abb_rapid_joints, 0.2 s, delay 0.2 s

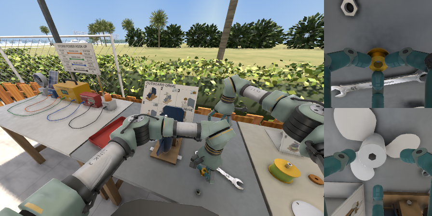R joints 99 29 -97 55 -119 113 31, 639 -276 126, 0 0 -100, -75 66 0, 70, tips 0 -43 145, 37 22 145, -38 22 145. L joints 85 -10 -88 86 -133 114 122, 399 -155 40, 0 0 -100, 45 89 0, 21, tips 0 19 132, 16 -9 132, -16 -9 132. Torso joints 256. Base. Camera 117 7 534, 85 9 -52, 10 -100 0
T_ROB_R: MoveAbsJ [99.2,29.1,-97.0,55.3,-119.1,112.6,30.6], vmax, fine, tool0;
T_ROB_R: g_MoveTo 70.3;
T_ROB_R: Set_thumb [0.0,-43.1,145.2];
T_ROB_R: Set_index [37.3,21.5,145.3];
T_ROB_R: Set_middle [-37.5,21.5,145.5];
T_ROB_L: MoveAbsJ [84.6,-9.7,-87.7,86.5,-133.2,113.8,121.8], vmax, fine, tool0;
T_ROB_L: g_MoveTo 21.4;
T_ROB_L: Set_thumb [0.0,19.1,131.7];
T_ROB_L: Set_index [16.2,-9.5,131.6];
T_ROB_L: Set_middle [-15.7,-9.3,131.6];
Set_torso [255.7];
Set_base [0.0,0.0,0.0];

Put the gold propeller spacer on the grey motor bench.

T_ROB_R: MoveAbsJ [99.1,29.0,-97.1,55.1,-119.0,112.6,30.5], vmax, fine, tool0;
T_ROB_R: g_MoveTo 70.1;
T_ROB_R: Set_thumb [0.0,-43.4,145.2];
T_ROB_R: Set_index [36.7,21.0,145.9];
T_ROB_R: Set_middle [-37.5,21.4,145.5];
T_ROB_L: MoveAbsJ [81.2,-9.7,-89.7,85.7,-135.1,111.1,122.6], vmax, fine, tool0;
T_ROB_L: g_MoveTo 6.5;
T_ROB_L: Set_thumb [0.0,18.1,130.7];
T_ROB_L: Set_index [14.2,-8.5,130.5];
T_ROB_L: Set_middle [-13.7,-8.3,130.6];
Set_base [0.3,0.1,0.0];
